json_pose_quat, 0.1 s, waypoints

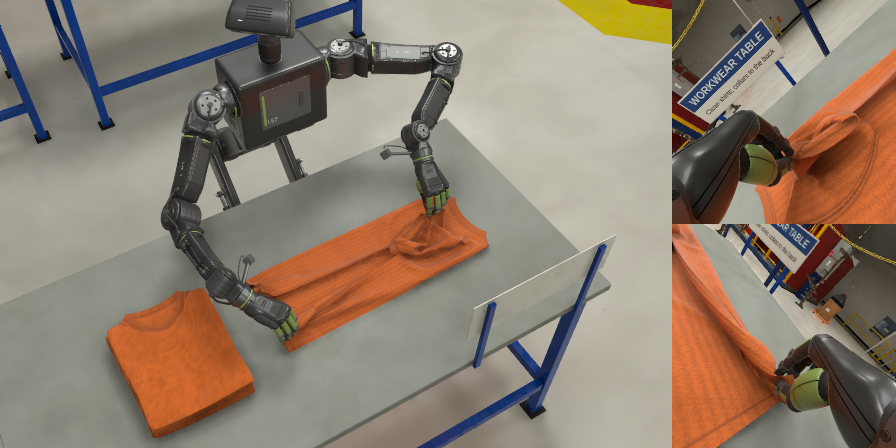R 649 -301 46, 24 20 -95, 73 61 32, 0, tips 16 43 122, 22 58 125, 4 55 123, -13 52 122, -28 54 110. L 540 217 105, 26 -4 -96, -95 16 -26, 0, tips 15 -44 122, 21 -55 125, 4 -51 124, -12 -49 122, -27 -50 109. Base. Camera 1625 -700 1721, -56 32 -77, 50 86 -1
{"right": {"position": [0.649, -0.301, 0.046], "rotation": [0.069, 0.420, 0.893, 0.144], "gripper": 0.000, "thumb": [0.016, 0.043, 0.122], "index": [0.022, 0.058, 0.125], "middle": [0.004, 0.055, 0.123], "ring": [-0.013, 0.052, 0.122], "little": [-0.028, 0.054, 0.110]}, "left": {"position": [0.540, 0.217, 0.105], "rotation": [0.085, -0.639, 0.758, -0.101], "gripper": 0.000, "thumb": [0.015, -0.044, 0.122], "index": [0.021, -0.055, 0.125], "middle": [0.004, -0.051, 0.124], "ring": [-0.012, -0.049, 0.122], "little": [-0.027, -0.050, 0.109]}, "base": [0.000, 0.000, 0.000]}

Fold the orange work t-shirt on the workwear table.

{"right": {"position": [0.653, -0.302, 0.052], "rotation": [0.067, 0.425, 0.891, 0.143], "thumb": [0.017, 0.056, 0.116], "index": [0.021, 0.046, 0.121], "middle": [0.004, 0.054, 0.123], "ring": [-0.013, 0.054, 0.122]}, "left": {"position": [0.565, 0.215, 0.132], "rotation": [0.096, -0.632, 0.759, -0.120], "gripper": 0.001, "thumb": [0.016, -0.052, 0.119], "index": [0.021, -0.048, 0.122], "little": [-0.027, -0.051, 0.109]}}
